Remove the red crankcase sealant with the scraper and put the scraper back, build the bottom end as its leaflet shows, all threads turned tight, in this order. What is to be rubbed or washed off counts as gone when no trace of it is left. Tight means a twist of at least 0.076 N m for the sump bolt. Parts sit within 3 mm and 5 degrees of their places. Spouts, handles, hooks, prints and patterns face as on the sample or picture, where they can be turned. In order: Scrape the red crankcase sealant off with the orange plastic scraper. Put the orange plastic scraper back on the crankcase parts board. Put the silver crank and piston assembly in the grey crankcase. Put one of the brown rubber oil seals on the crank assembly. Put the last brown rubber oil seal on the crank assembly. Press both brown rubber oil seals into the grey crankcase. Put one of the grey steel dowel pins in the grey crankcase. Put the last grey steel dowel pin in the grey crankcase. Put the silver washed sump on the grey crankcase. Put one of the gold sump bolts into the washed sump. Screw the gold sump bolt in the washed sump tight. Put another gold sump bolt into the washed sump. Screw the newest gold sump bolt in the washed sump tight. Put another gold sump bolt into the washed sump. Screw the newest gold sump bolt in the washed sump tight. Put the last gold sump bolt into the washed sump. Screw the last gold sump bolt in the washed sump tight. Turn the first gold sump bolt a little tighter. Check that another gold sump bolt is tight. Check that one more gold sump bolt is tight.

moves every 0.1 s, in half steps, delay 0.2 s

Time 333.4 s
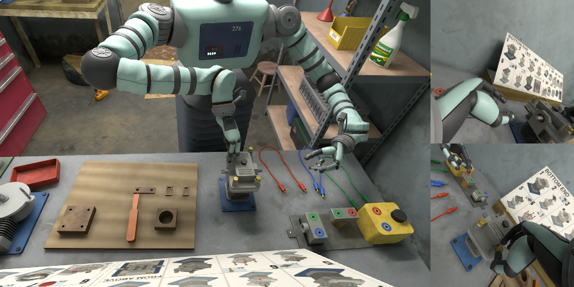C547 R516631367499600500542500409008t514525591i515554592m505536562e435573371 L576632359404526490490500600012t513478604i513444605m505463562e619623460

Ri501494500
Rt500502499i500499499
Rt500501498i501496497
Rt501509494i502488492m500500498
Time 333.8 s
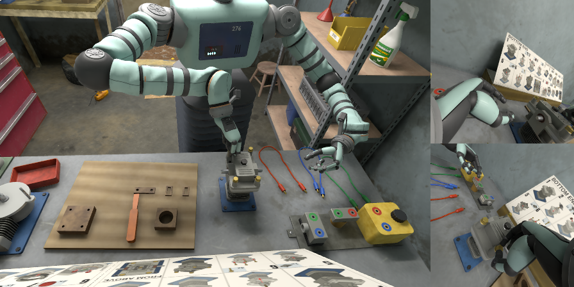C547 R517631366500600500546500411002t514528591i515549593m505536562e434573371 L576632359404526490490500600012t513478604i513444605m505463562e619623460

Rt502517489i504481487m500500497
Rt503518488i503480485
Rt503520488i500479485m500500497
Rm500500497
